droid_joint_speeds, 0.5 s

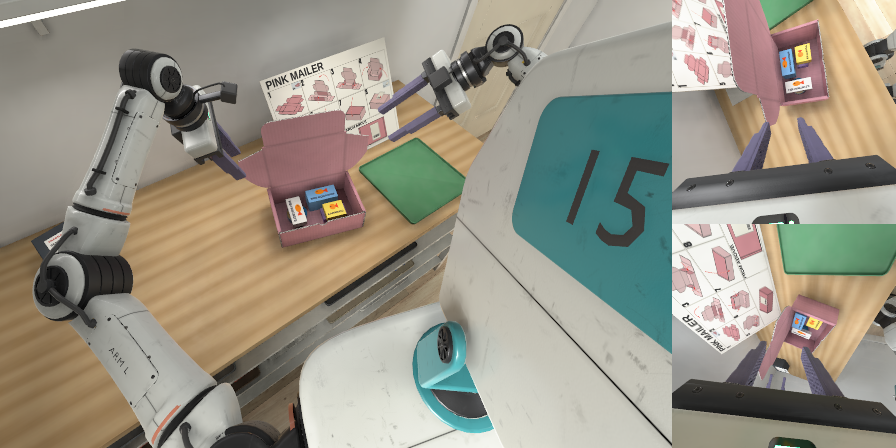R joints 106 45 -93 70 -47 71 -75, 599 -158 264, 20 70 -69, -95 -3 -30, 65. L joints 94 36 -64 73 89 -100 -52, 590 204 236, 21 -25 -95, -98 -3 -20, 50. Torso joints 290. Base. Camera 65 147 744, 52 -18 -84, -28 -96 3

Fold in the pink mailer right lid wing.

[0.04, -0.24, -0.05, -0.31, 0.07, 0.05, -0.06, 0.55, -0.09, -0.20, -0.05, -0.33, -0.12, 0.16, -0.17, 0.68, -0.001, 0.000, 0.000, 0.000]
